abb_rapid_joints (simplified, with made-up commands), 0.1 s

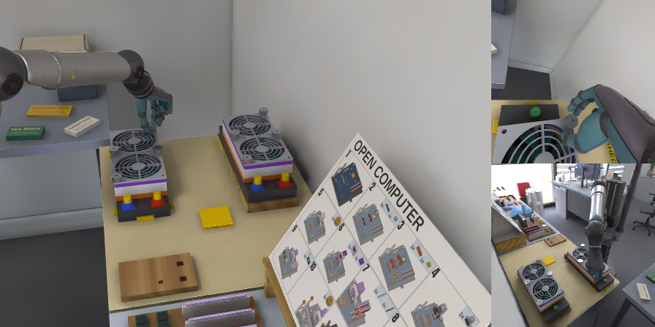R joints -16 33 17 75 0 38 -17, 593 323 95, -1 -3 -100, 72 70 -3, 36, tips 15 21 124, 23 72 125, 7 72 125, -10 40 66, -21 40 59. Torso joints 501. Base. Camera 245 -1001 848, 36 76 -54, 91 -41 2
MoveAbsJ [-16.2,33.2,16.9,75.3,-0.2,38.2,-16.7], v10, fine, tool0;
g_MoveTo 35.9;
Set_thumb [14.9,21.2,124.0];
Set_index [23.3,72.2,125.2];
Set_middle [6.6,72.0,125.3];
Set_ring [-9.9,39.9,65.7];
Set_little [-21.4,39.6,59.1];
Set_torso [500.9];
Set_base [0.0,0.0,0.0];

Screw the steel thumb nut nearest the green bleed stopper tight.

MoveAbsJ [-3.0,43.8,35.5,63.2,5.7,55.2,-55.2], v800, fine, tool0;
Set_thumb [14.8,20.7,124.0];
Set_index [23.3,72.3,125.2];
Set_middle [6.6,71.9,125.4];
Set_ring [-9.9,40.0,65.9];
Set_little [-20.7,39.6,59.3];
